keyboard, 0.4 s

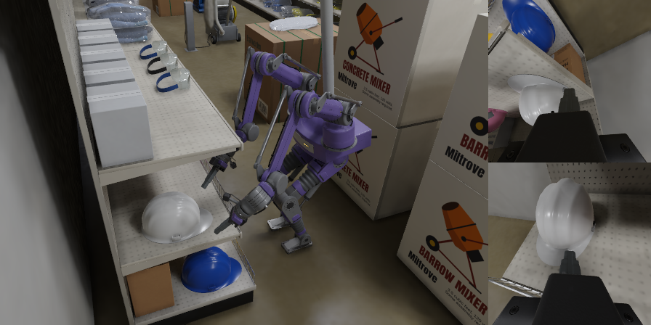R -164 1059 1391, -54 67 -52, -55 19 82, 0. L -87 1060 1105, -63 77 9, -15 0 -99, 0. Camera 1559, 1 56 83, 100 -2 0

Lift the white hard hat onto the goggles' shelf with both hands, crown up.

R> a18 f1 w4 k1 e1 j1 L> a13 f4 j2
